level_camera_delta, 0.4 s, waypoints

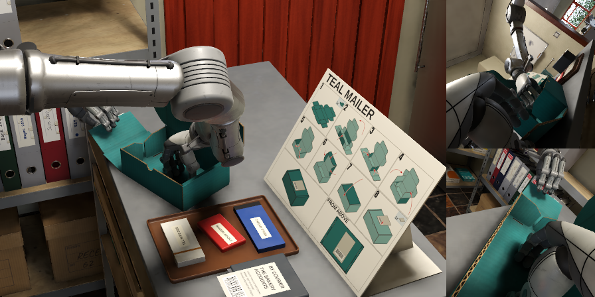R -99 986 1363, 0 100 -1, -67 1 74, 46, tips 14 20 134, 25 83 135, 7 82 135, -11 83 132. L -290 939 1513, 67 71 -22, -53 67 52, 28, tips 14 -23 134, 25 -68 135, 6 -66 135, -11 -66 131. Base. Camera 1864, 0 55 83, 100 0 0

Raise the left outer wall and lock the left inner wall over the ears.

R502508498500500501501t500499500i499499500m500499501r500500500 L520475500500503500492t500498500i500506500m500508500r500508500 B500500500
